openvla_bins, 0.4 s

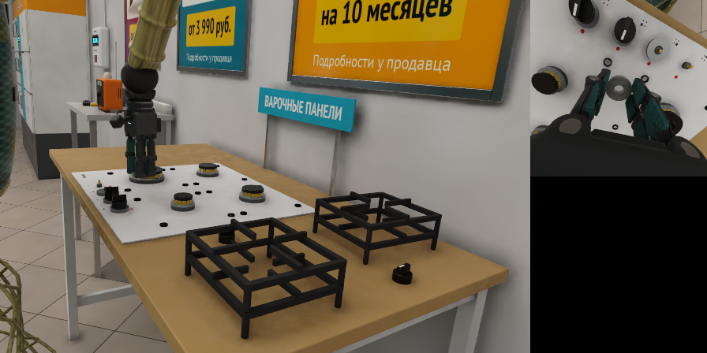R -321 -22 1076, -6 97 24, -65 -22 73, 38. Base. Camera 344, 7 -97 -24

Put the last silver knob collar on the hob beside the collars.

61 127 157 128 128 128 65 128 128 128
